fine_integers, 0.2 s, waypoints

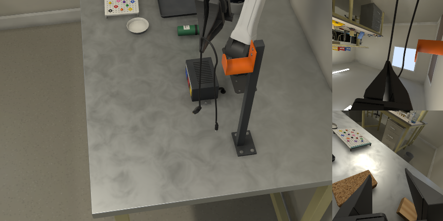R 289 -370 119, 80 48 -35, 60 -63 50, 75. L 246 560 387, 47 82 -34, -86 52 5, 2. Camera 419 1267 1118, -7 -60 -80, -99 15 -2
28932,-37007,11869,21931,13451,17859,7500,24627,56012,38693,-9425,17464,7349,234

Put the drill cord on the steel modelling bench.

28933,-37005,11869,21932,13451,17859,7500,27533,56479,38003,-8842,17990,6704,0
